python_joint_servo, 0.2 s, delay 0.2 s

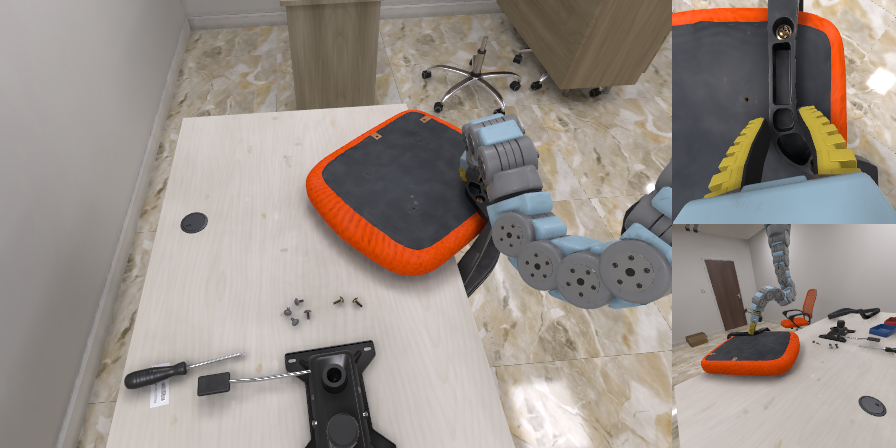R joints 24 -1 -11 31 -42 -34 -138, 441 -256 94, 4 -40 -92, -100 -7 -1, 36. Torso joints 373. Base. Camera 242 542 854, 40 -48 -78, -78 -63 -2
arm.servo_j([0.419, -0.020, -0.186, 0.548, -0.731, -0.596, -2.412])
arm.gripper.move(0.036)
torso.move(0.373)
base.move(0.000, 0.000, 0.000)

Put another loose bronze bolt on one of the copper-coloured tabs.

arm.servo_j([0.431, -0.018, -0.192, 0.546, -0.740, -0.592, -2.424])
arm.gripper.move(0.062)
base.move(0.000, 0.000, 0.001)
